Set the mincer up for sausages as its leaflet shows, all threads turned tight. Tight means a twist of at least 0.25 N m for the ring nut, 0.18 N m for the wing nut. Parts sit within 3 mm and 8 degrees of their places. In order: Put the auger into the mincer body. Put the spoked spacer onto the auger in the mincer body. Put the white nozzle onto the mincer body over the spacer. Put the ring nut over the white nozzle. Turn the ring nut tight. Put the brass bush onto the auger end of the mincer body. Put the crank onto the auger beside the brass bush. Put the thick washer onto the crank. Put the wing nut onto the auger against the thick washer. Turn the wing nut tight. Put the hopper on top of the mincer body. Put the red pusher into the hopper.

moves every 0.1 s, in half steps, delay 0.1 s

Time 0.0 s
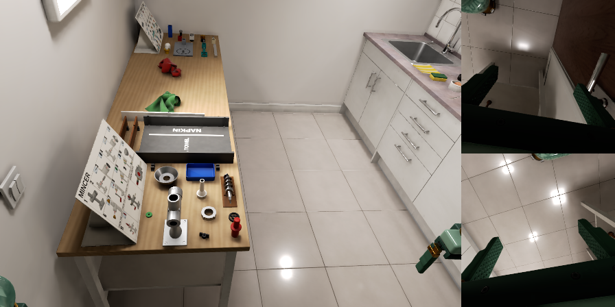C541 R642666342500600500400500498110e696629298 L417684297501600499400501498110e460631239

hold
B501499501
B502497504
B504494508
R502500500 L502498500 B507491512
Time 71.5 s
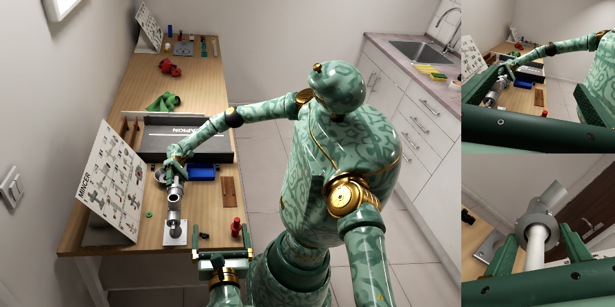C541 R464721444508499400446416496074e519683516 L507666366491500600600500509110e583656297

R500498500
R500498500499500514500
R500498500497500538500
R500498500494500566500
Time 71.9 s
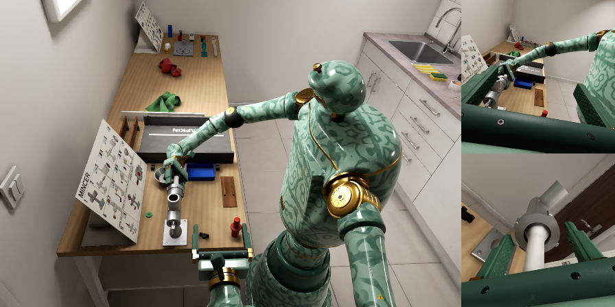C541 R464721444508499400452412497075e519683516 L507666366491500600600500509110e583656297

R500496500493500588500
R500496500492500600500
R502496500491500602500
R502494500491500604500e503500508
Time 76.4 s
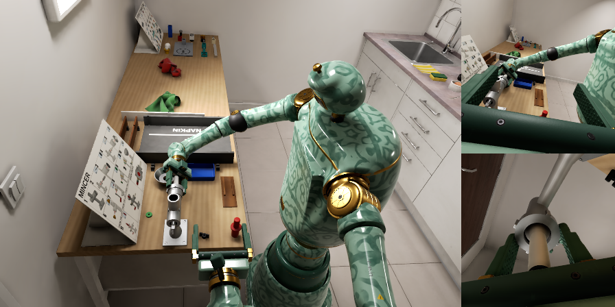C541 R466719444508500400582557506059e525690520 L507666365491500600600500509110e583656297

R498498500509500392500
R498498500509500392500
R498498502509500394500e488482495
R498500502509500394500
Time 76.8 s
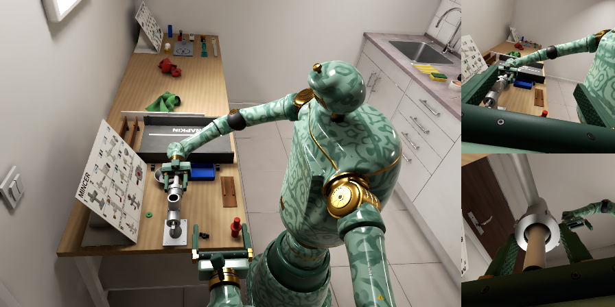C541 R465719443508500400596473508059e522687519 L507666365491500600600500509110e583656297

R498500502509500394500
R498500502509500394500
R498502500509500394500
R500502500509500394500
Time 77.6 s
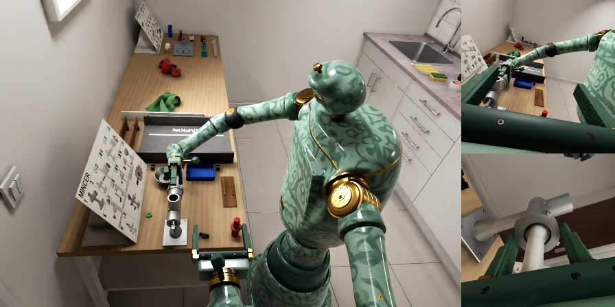C541 R464720443508499400483402499059e520684516 L507666365491500600600500509110e583656297

R502502502507500418500
R502500502505500446500
R502500502502500476500
hold
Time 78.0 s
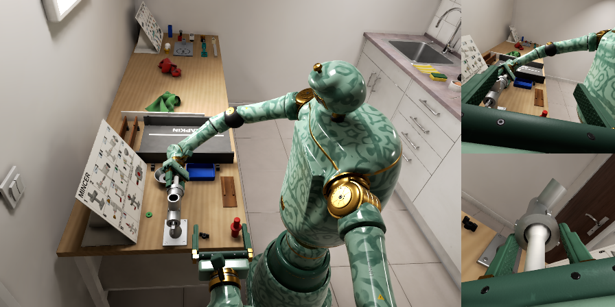C541 R465721443508499400436423496059e519683516 L507666365491500600600500509110e583656297

hold
R502500502500500500516
hold
hold
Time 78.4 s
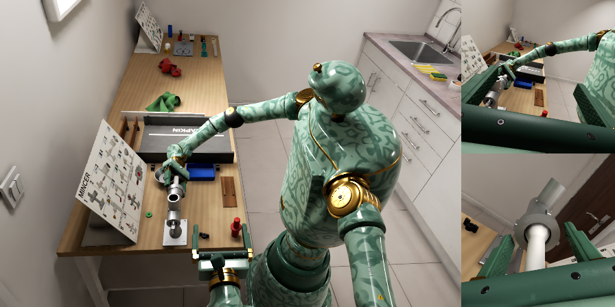C541 R465721443508499400436423496075e519683516 L507666366491500600600500509110e583656297

hold
R500498498499500506500
R500498500498500526500
R500498500496500552500
R500496500493500578500
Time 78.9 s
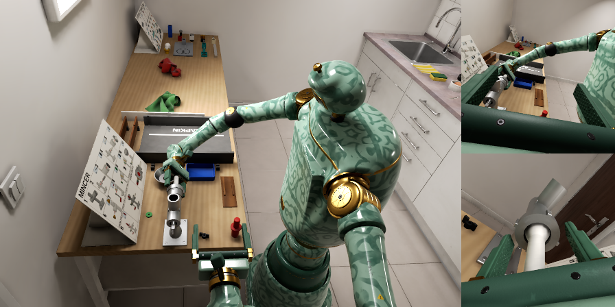C541 R465721443508499400442419496075e519683516 L507666366491500600600500509110e583656297

R500494500492500596500
R500496500491500604500
R500496502491500606500
R502496500491500604500e501500506
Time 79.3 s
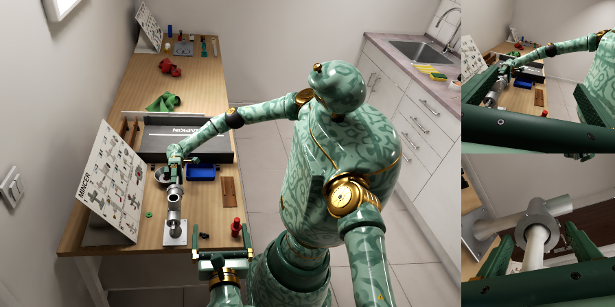C541 R464720443508499400513401502075e520685517 L507666366491500600600500509110e583656297

R504496500491500604500
R504496500491500606500
R504496500491500606500
R504498500491500604500
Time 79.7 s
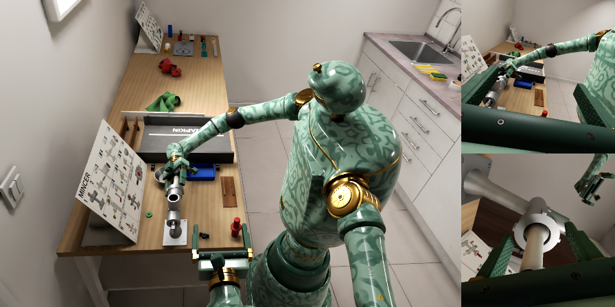C541 R465719443508499400572431506075e521685518 L507666365491500600600500509110e583656297

R504498500491500604500
R504498500491500604500
R504498502491500606500
R504500500491500606500
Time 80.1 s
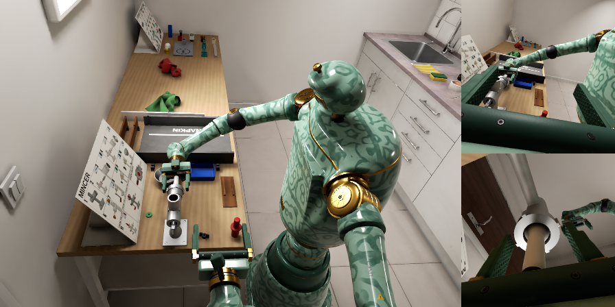C541 R466719443508500400599510508075e523688520 L507666365491500600600500509110e583656297

R504500500491500604500
R504502500491500604500
R504502500491502606500
R502502500491500606500
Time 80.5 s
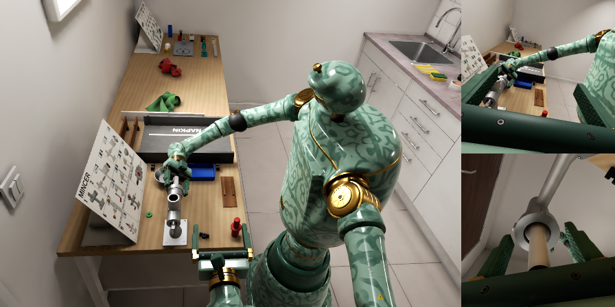C541 R466719443508500400564577505075e525691520 L507666365491500600600500509110e583656297

R502502500491500604500
R502502498491500604500
R500504500491500604500
R500502500491500604500
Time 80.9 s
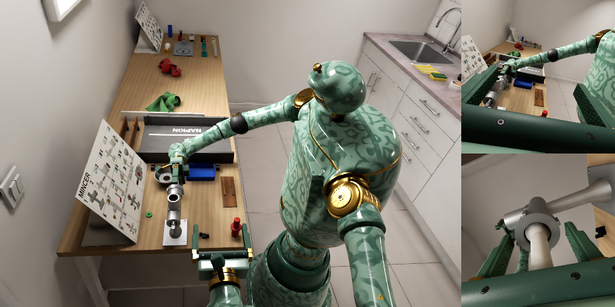C541 R467720443507500400492600499075e527694519 L507666365491500600600500509110e583656297

R500504500491500602500
R500502500493500588500
R498500500494500568500
R500500500497498540500
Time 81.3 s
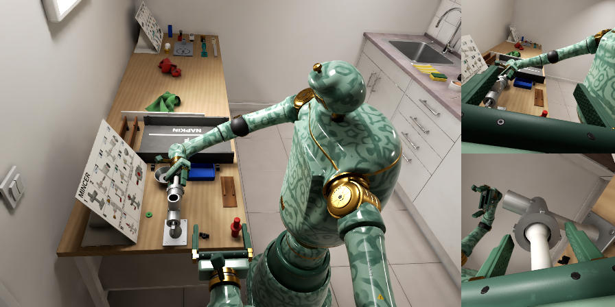C541 R466721443507500400431572495075e527695518 L507666366491500600600500509110e583656297

hold
hold
R500498500
R500498500498500500460
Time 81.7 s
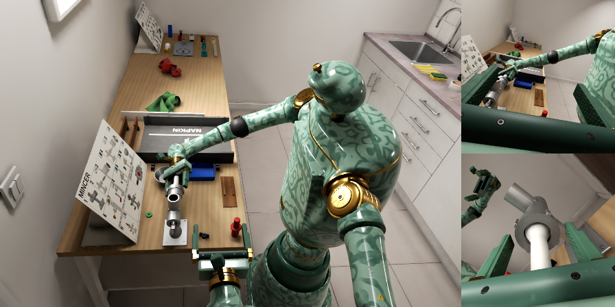C541 R466721443508500400423564494075e527695517 L507666366491500600600500509110e583656297

R500498500498500500460
R502498500500500500460
R502498500500500500490
R502498500501500494490
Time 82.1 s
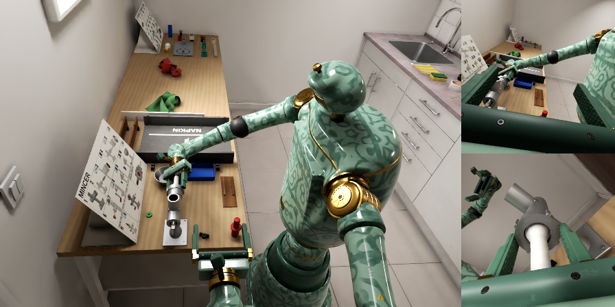C541 R466721443508499400423564493059e527695517 L507666366491500600600500509110e583656297

R502498500502502474490
R502498500504500448500
R502496500507500422500
R502496500508500404500
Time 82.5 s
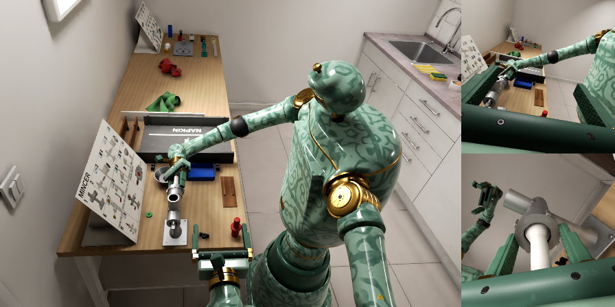C541 R466721443507499400450586495059e527695518 L507666366491500600600500509110e583656297

R502496500509500396500e495486514
R502494500511500397500
R502494500509500394500
R500494500509500396500
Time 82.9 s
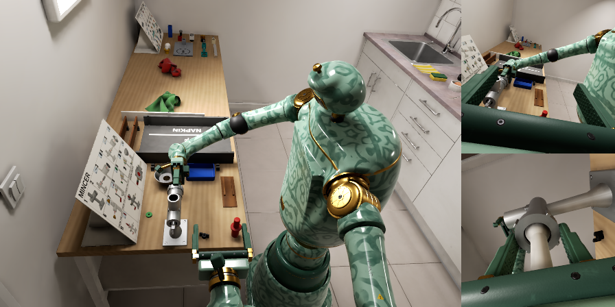C541 R466720443507499400514599500059e526693520 L507666366491500600600500509110e583656297

R500496500509498394500
R500496500509498396500
R500496500509500394500
R498496500509500394500
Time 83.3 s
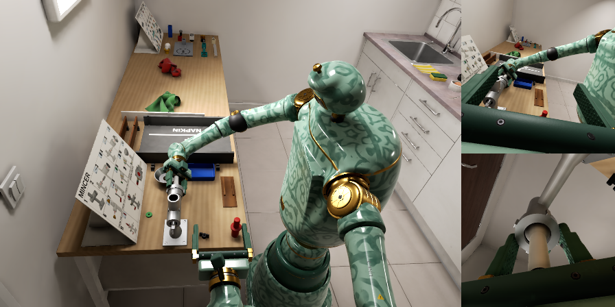C541 R466719443507500400585553506059e524690520 L507666365491500600600500509110e583656297

R498498500509500394500
R498498500509500396500
R498498500509498396500
R498500500509500396500
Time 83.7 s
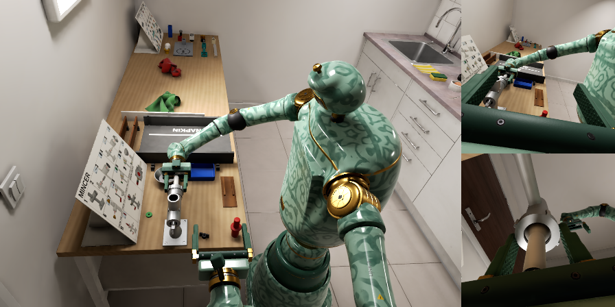C541 R465719443508500400597479507059e522688519 L507666365491500600600500509110e583656297

R498500500509500394500
R498500500509498394500
R500502500509500394500
R500502500509500396500
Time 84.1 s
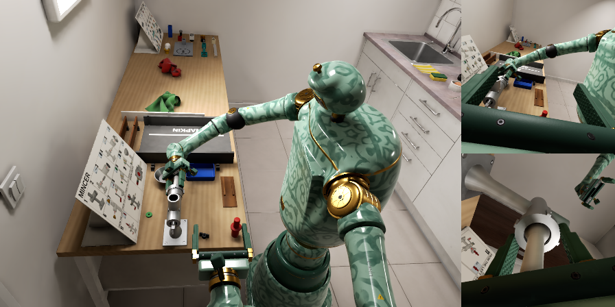C541 R465720443508500400554416504059e521686518 L507666365491500600600500509110e583656297

R500502500509500396500
R502502500509500394500e491486489
R502502500509500394500
R502502500509500398500
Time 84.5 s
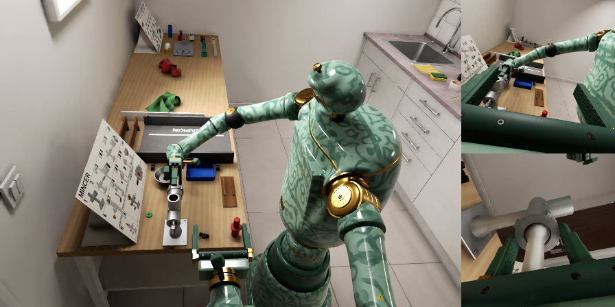C541 R464720443508500400480402499059e519683516 L507666365491500600600500509110e583656297

R502502500507500414500
R502502500506500432500
R502500500503500460500
hold
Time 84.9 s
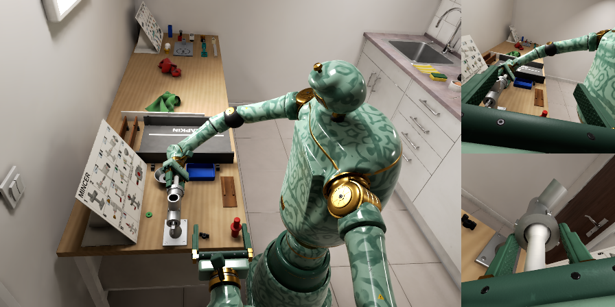C541 R465721443508500400436423495059e519682515 L507666366491500600600500509110e583656297

hold
hold
R502500500500500500516
hold
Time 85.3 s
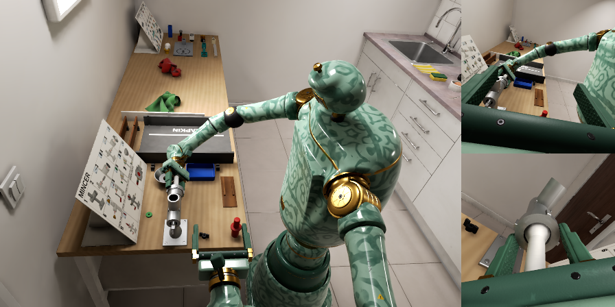C541 R465721443508500400435424495061e519682515 L507666365491500600600500509110e583656297

hold
hold
R500498500499500514500
R500498500497500540500
R500496502494500566500
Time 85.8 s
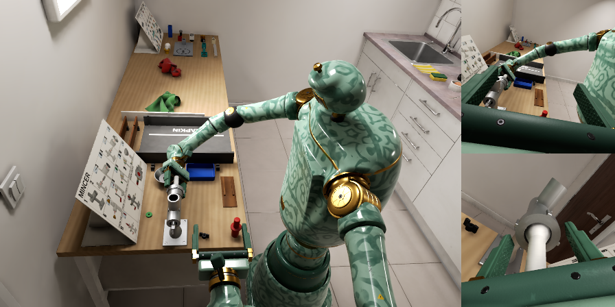C541 R465721442508500400438422495075e519682515 L507666366491500600600500509110e583656297

R500496502493500588500
R500494500492500600500
R500496500491500604500
R500496500491500606500
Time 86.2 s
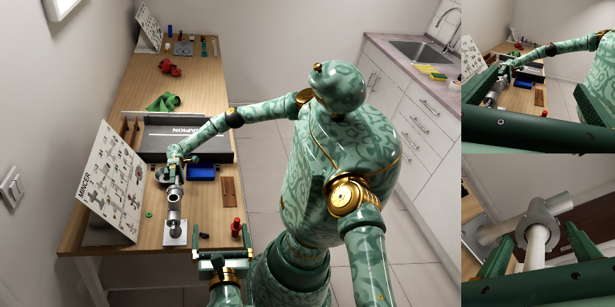C541 R465720442508500400502400500075e520684517 L507666366491500600600500509110e583656297

R502496500491500606500
R504496500491498606500
R504496500491498604500
R504496500491500604500
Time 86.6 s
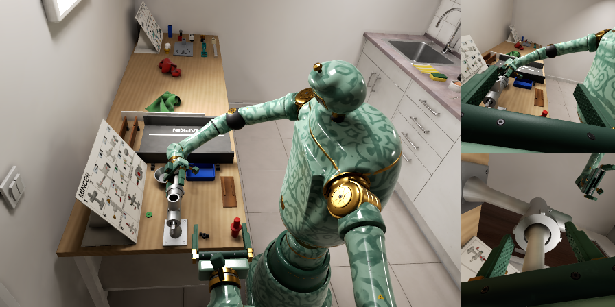C541 R465719443508500400571430506075e521686518 L507666366491500600600500509110e583656297

R504498500491500606500
R504498500491500604500
R504498500491500604500
R504498502491500604500
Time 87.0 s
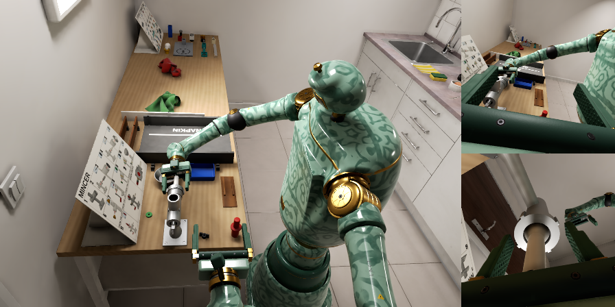C541 R466719442508500400599490508075e523688519 L507666366491500600600500509110e583656297

R504500500491500606500e505508506
R504502500491500606500
R504502500491500604500
R504502500491500604500
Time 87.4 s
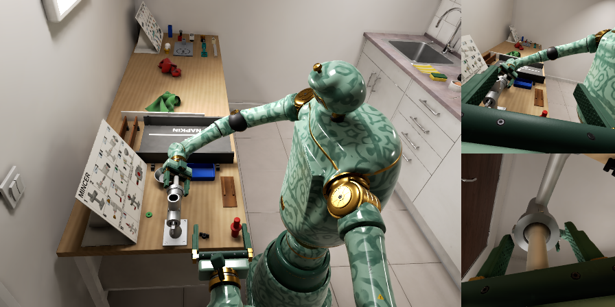C541 R466719443507500400572570505075e525691520 L507666366491500600600500509110e583656297

R502502500491500606500
R502502500489500605500
R502504500489500603500
R500502500491500604500
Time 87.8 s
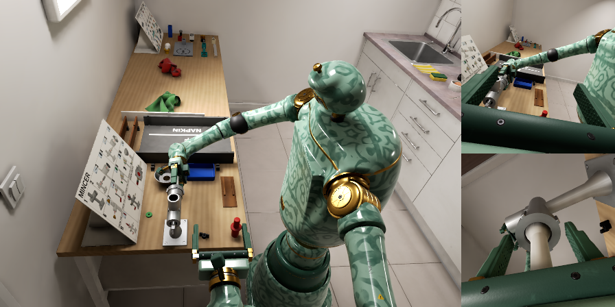C541 R467720443507500400512599501075e526693519 L507666366491500600600500509110e583656297

R498502500491500606500
R498502500492500596500
R500502500493500578500
R500500500495500554500
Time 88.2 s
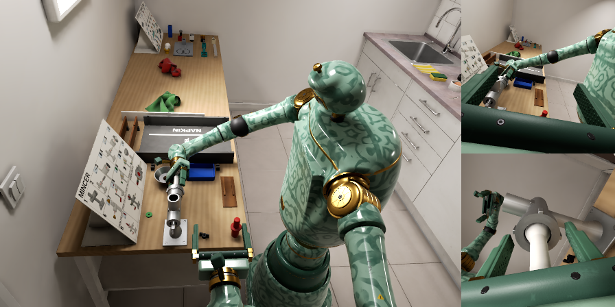C541 R466721443507499400442581495075e527695517 L507666366491500600600500509110e583656297

R500500500498500524500
R500500500499500506500
hold
R502498500
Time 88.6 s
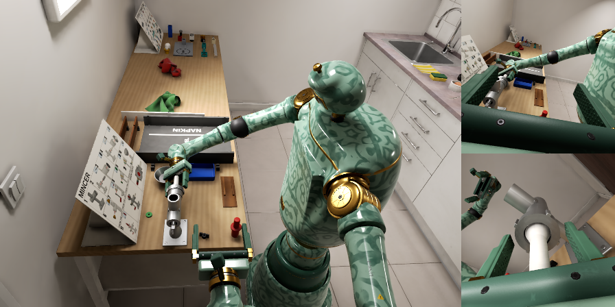C541 R466721443508499400424564494075e527695517 L507666365491500600600500509110e583656297

hold
hold
R500500500500500500460
R500500500500500500460
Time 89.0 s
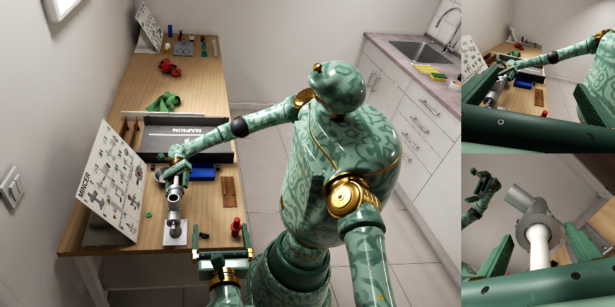C541 R466721443507499400424564494059e527695517 L507666366491500600600500509110e583656297

R502498500500500500460
R502498500500500500490
R502498500501500486490
R502496500503500462490
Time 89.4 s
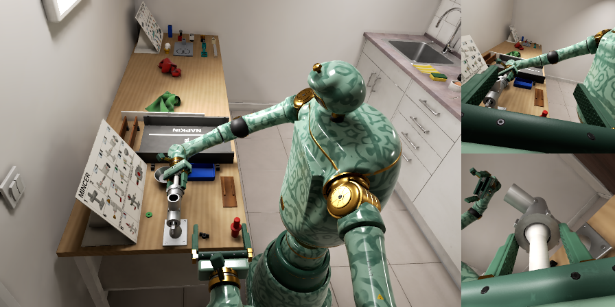C541 R466721443507499400425565494059e527696517 L507666366491500600600500509110e583656297

R502496500505500436500
R502496500507500414500
R502494500508500400500
R502494500509500396500
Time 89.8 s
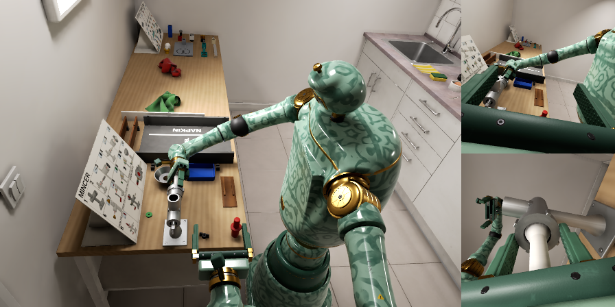C541 R466721443507499400467594497059e527695518 L507666366491500600600500509110e583656297

R502494500509500396500e493484509
R500494500509500396500
R500496500509500396500
R500496500509500396500
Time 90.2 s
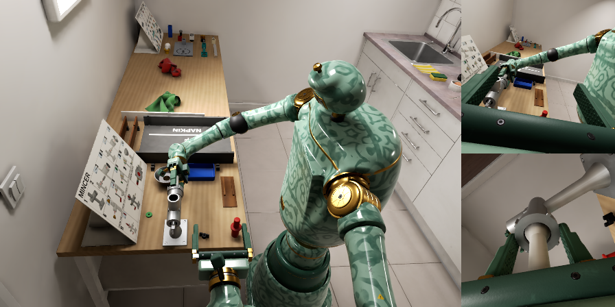C541 R466720443507500400550587503059e525691520 L507666366491500600600500509110e583656297

R500496500509500396500
R498496500509500398500
R498498500509500396500
R498498500509500396500
